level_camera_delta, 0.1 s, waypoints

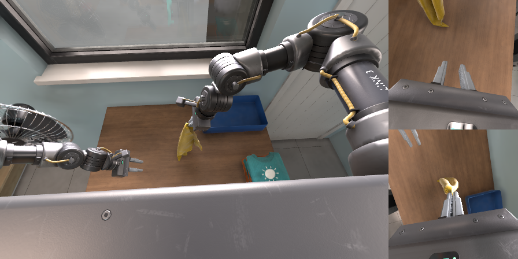R -10 542 324, -34 92 17, -5 -20 98, 2. L -261 745 206, 57 81 10, 6 8 -99, 29. Base. Camera 855, 0 88 48, 100 0 0

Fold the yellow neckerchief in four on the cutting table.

R499493501500500501503 L500499500501500499500 B500500501
